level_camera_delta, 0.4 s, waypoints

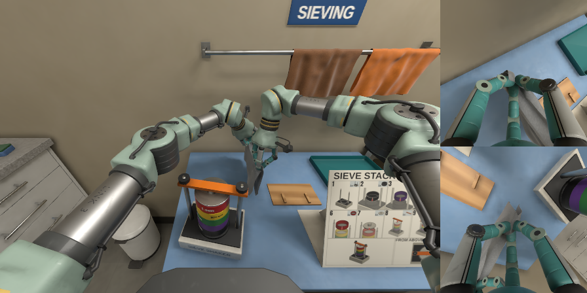R 145 410 439, -10 98 -16, -99 -10 -2, 3, tips 0 -13 143, 6 0 148, -9 -1 147. L 140 408 618, 47 75 46, 87 -48 -10, 0, tips 0 11 145, 5 -3 144, -6 -4 144. Base. Head 0 36. Camera 1386, 0 59 81, 100 0 0

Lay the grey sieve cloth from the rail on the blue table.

R449542499498499505507t500505498i479491486m520494488 L450543499499499500500t500491495i490506493m510506494 B500500500 E500499
